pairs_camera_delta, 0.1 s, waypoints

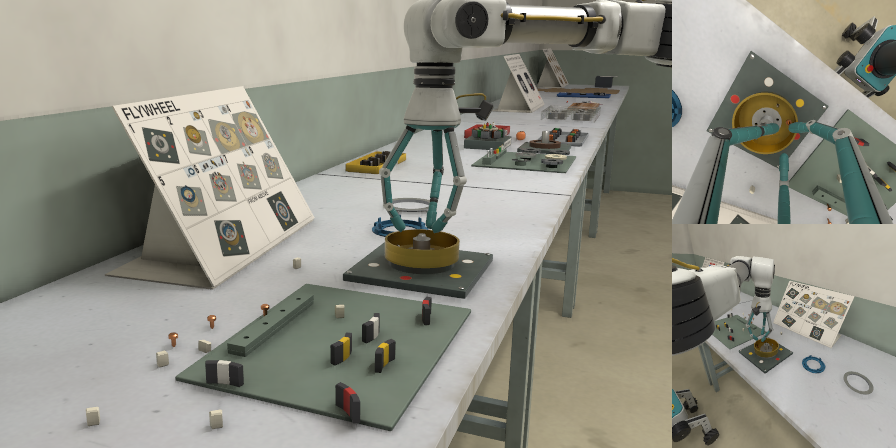R 140 -1 1052, -1 98 21, -34 19 -92, 36, tips 0 -16 200, 14 7 199, -36 21 199. Base. Camera 356, 0 -96 -26

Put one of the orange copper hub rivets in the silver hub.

position x=+0 y=+0 z=-3 rotation rx=+0.4 ry=-11.1 rz=-3.0 grip=+1 thumb thumb_x=+0 thumb_y=-1 thumb_z=+0 index index_x=+0 index_y=+0 index_z=+0 middle middle_x=+0 middle_y=+0 middle_z=+0 | base forward=+0 left=+0 turn_left=+0.0
